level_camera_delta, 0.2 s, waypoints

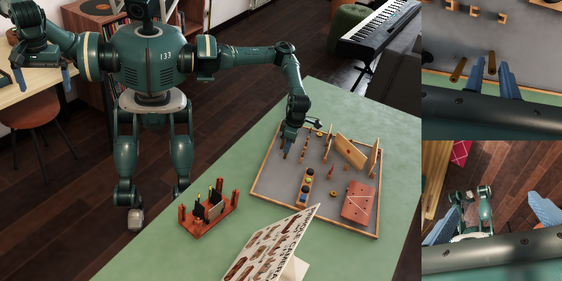R -430 581 867, 0 100 0, -100 0 -10, 110. L 362 911 1035, 0 100 0, -38 0 -92, 24. Base. Camera 976, 5 65 76, 100 -7 0

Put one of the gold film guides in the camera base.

R500500500 L500503500500500500476 B500500500
